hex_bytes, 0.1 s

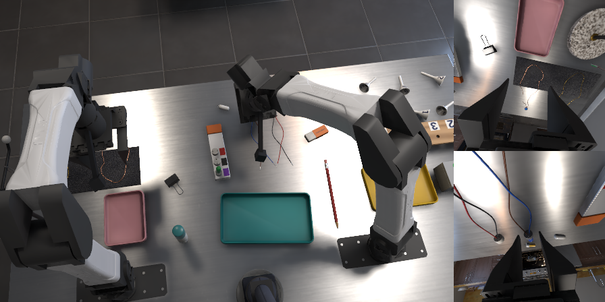R 67 877 462, -12 88 47, -98 -2 -21, 36. L -263 777 297, 3 100 1, -99 3 -14, 75. Camera 1751, 0 92 39, 100 0 0

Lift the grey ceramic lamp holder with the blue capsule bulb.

7F98058037FB7F8801851800800800800800800000
